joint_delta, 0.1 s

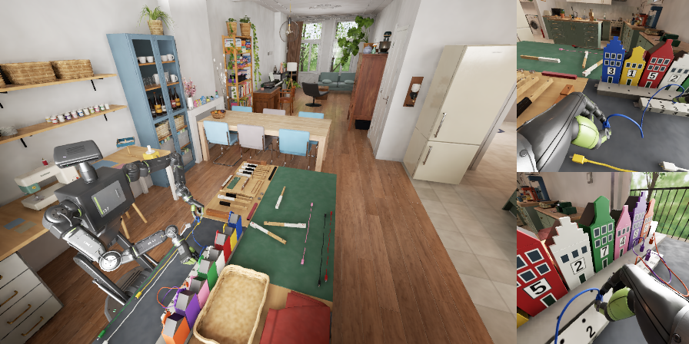R joints 46 3 -59 74 -11 -84 128, 625 -13 60, 55 29 -78, 49 -87 2, 1, tips 15 36 124, 16 58 126, 7 45 63, -10 43 56, -22 42 51. L joints 67 75 -97 123 16 -37 124, 466 240 100, 26 -57 -78, -91 -42 1, 1, tips 15 -37 124, 16 -60 125, 6 -45 63, -10 -43 56, -22 -42 51. Torso joints 437. Base. Camera 1186 -653 1077, -27 82 -51, 95 31 -2

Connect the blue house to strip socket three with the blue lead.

R497500499496498505503499t501513496i502487496m500500500r500500500l500500500 L500500500500500500500499t501489496i501511496m500500500r500500500l500500500 B500500500
